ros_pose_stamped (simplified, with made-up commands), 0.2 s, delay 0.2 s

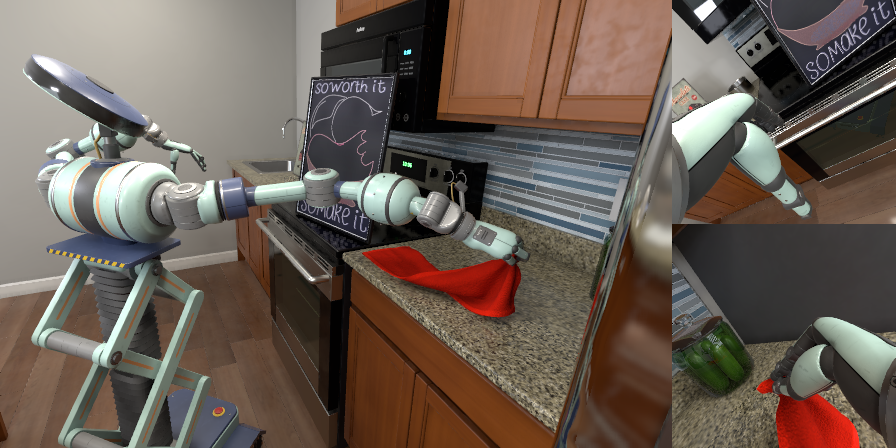R 164 -1026 1075, 61 -56 -56, -67 -75 2, 0, tips 15 38 125, 24 49 125, 7 53 126, -10 43 55. L 457 108 1116, 13 -11 -99, -76 63 -17, 96, tips 15 12 123, 21 -106 124, 4 -106 125, -13 -107 122. Camera -691 -866 1388, 90 29 -32, 32 -95 3
right_pose: {position: {x: 0.1641, y: -1.0257, z: 1.0747}, orientation: {x: 0.827, y: -0.310, z: 0.435, w: 0.177}}
right_gripper: {position: 0.0000}
right_thumb: {thumb_x: 0.0149, thumb_y: 0.0377, thumb_z: 0.1251}
right_index: {index_x: 0.0235, index_y: 0.0486, index_z: 0.1252}
right_middle: {middle_x: 0.0074, middle_y: 0.0525, middle_z: 0.1261}
right_ring: {ring_x: -0.0100, ring_y: 0.0433, ring_z: 0.0554}
left_pose: {position: {x: 0.4568, y: 0.1081, z: 1.1158}, orientation: {x: -0.423, y: 0.902, z: -0.077, w: 0.036}}
left_gripper: {position: 0.0960}
left_thumb: {thumb_x: 0.0150, thumb_y: 0.0120, thumb_z: 0.1231}
left_index: {index_x: 0.0211, index_y: -0.1056, index_z: 0.1242}
left_middle: {middle_x: 0.0040, middle_y: -0.1062, middle_z: 0.1253}
left_ring: {ring_x: -0.0126, ring_y: -0.1069, ring_z: 0.1215}

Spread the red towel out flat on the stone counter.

right_pose: {position: {x: 0.1605, y: -1.0258, z: 1.1130}, orientation: {x: 0.813, y: -0.317, z: 0.459, w: 0.166}}
right_thumb: {thumb_x: 0.0165, thumb_y: 0.0578, thumb_z: 0.1176}
right_index: {index_x: 0.0209, index_y: 0.0404, index_z: 0.1221}
right_middle: {middle_x: 0.0056, middle_y: 0.0417, middle_z: 0.1209}
right_ring: {ring_x: -0.0100, ring_y: 0.0439, ring_z: 0.0550}
left_pose: {position: {x: 0.4567, y: 0.1084, z: 1.1159}, orientation: {x: -0.423, y: 0.902, z: -0.077, w: 0.036}}
